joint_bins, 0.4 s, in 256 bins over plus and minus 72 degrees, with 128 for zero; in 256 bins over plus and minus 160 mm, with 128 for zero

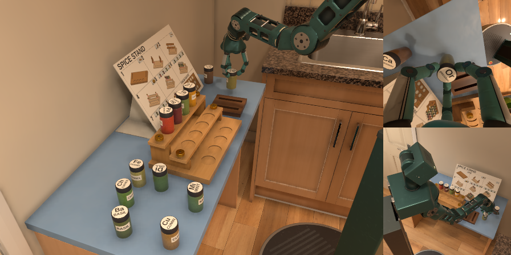R joints -13 26 71 -18 -61 -151, 585 80 100, 1 -1 -100, -98 21 -1, 36, tips 0 -26 153, 23 13 152, -23 13 153. Torso joints 829. Base. Camera -411 803 680, 72 -38 -57, -49 -87 -3

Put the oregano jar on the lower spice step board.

108 119 154 119 105 141 37 128 128 128 128 128 128 128 128 128 128 128 128 128
